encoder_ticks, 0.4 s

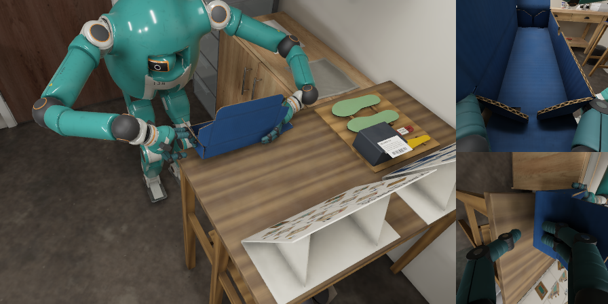R joints 81 63 -36 91 112 -75 -55, 561 -115 924, 0 73 -68, -10 68 73, 31, tips 0 -26 145, 12 23 146, -12 22 146. L joints 63 68 -35 87 143 -62 9, 546 155 882, 3 -95 -30, -100 -3 0, 111, tips 0 67 145, 12 -64 147, -12 -58 146. Torso joints 377. Base. Camera 1222 -403 1716, -56 37 -74, 49 87 7
2973,2761,1643,3082,3325,1198,1424,31,0,-26,145,12,23,146,-12,22,146,2765,2817,1647,3036,3674,1341,2145,111,0,67,145,12,-64,147,-12,-58,146,377,0,0,2048

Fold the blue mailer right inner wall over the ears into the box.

3127,2718,1511,3101,3152,1095,1579,37,0,-26,145,12,28,147,-12,29,147,2770,2813,1643,3036,3672,1339,2147,99,0,66,146,12,-62,147,-12,-52,147,377,0,0,2048
